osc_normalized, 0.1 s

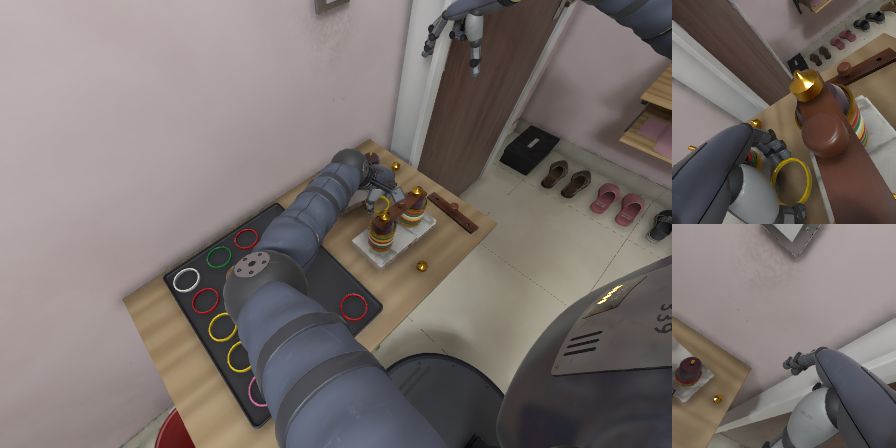R 541 -360 323, 0 0 -100, 100 0 0, 96, tips 15 -12 123, 24 105 124, 6 106 125, -10 40 66, -22 39 60. L 523 -167 40, 0 -1 -100, -19 98 -1, 53, tips 15 -12 124, 24 -80 125, 6 -80 125, -9 -40 62, -21 -39 56. Base. Camera 209 222 645, 45 -35 -82, -65 -76 -3

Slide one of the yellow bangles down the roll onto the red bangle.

[0.000, 0.000, 0.000, 0.000, 0.000, 0.000, -1.00, 0.000, 0.000, 0.000, 0.000, 0.000, 0.000, 0.000, 0.000, 0.000, 0.000, 0.000, 0.000, 0.000, 0.000, 0.000, 0.025, -0.015, 0.132, -0.004, 0.008, 0.063, 0.21, 0.000, 0.000, 0.000, 0.002, 0.007, 0.001, 0.000, 0.000, 0.000, 0.000, 0.000, 0.000, 0.000, -0.006, -0.005, 0.000, 0.000, 0.000]
